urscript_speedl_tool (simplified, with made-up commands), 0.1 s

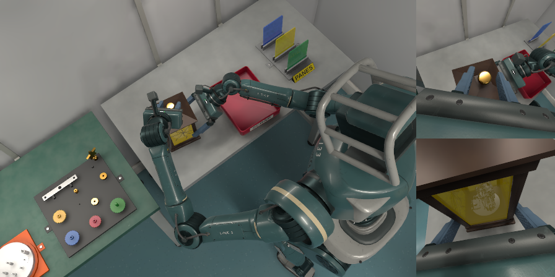R -179 1351 646, -74 56 -36, -44 0 90, 106. L -220 1187 625, 8 64 77, 99 1 -10, 45. Base. Camera 1403, -8 92 39, 100 8 0

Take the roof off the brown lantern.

right: speedl(in_tool([0.000, 0.000, 0.000, 0.00, 0.00, 0.00]), a=5)
right: rq_move(46)
left: speedl(in_tool([-0.026, -0.001, 0.024, 0.00, 0.00, 0.00]), a=5)
left: rq_move(150)
set_base([0.000, 0.000, 0.00])
